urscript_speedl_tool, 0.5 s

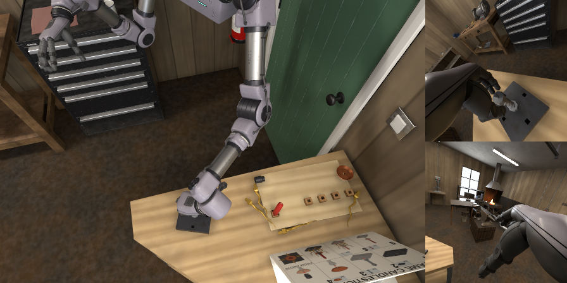R -482 613 680, 20 82 -53, -45 -40 -80, 96, tips 15 -12 123, 26 105 124, 5 106 125, -16 106 122, -40 102 103. L -86 975 313, 2 100 0, 91 -2 -40, 38, tips 15 -20 124, 23 -74 126, 5 -73 125, -11 -40 61, -27 -39 55. Base. Camera 1100, -1 85 52, 100 1 0

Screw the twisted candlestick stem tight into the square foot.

speedl(in_tool([0.000, 0.000, 0.000, 0.00, 0.00, 0.00]), a=5) # right
rq_move(0) # right
set_thumb([0.000, 0.000, 0.000]) # right
set_index([0.000, 0.000, 0.000]) # right
set_middle([0.000, 0.000, 0.000]) # right
set_ring([0.000, 0.000, 0.000]) # right
set_little([0.000, 0.000, 0.000]) # right
speedl(in_tool([0.000, 0.000, 0.001, 0.00, 0.01, -2.05]), a=5) # left
rq_move(155) # left
set_thumb([0.000, 0.000, 0.000]) # left
set_index([0.000, 0.000, 0.000]) # left
set_middle([0.000, 0.000, 0.000]) # left
set_ring([0.001, 0.000, 0.006]) # left
set_little([0.000, 0.002, 0.005]) # left
set_base([0.000, 0.000, 0.000])
